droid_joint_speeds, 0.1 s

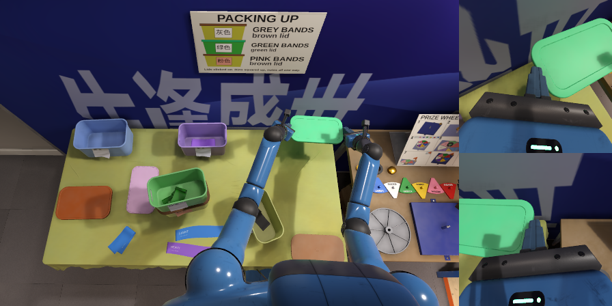R joints 11 32 71 25 -59 147, 774 -273 982, 73 22 -65, 29 -96 0, 0. L joints -15 37 64 13 -59 161, 763 -10 980, 59 -36 -72, -52 -85 0, 0. Torso joints 718. Base. Camera 84 183 2247, 38 4 -93, 12 -99 0

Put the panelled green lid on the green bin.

[0.00, 0.00, 0.04, -0.01, -0.04, 0.02, 1.00, 0.00, 0.00, 0.04, -0.01, -0.04, 0.02, 1.00, 0.085, 0.000, 0.000, 0.00]
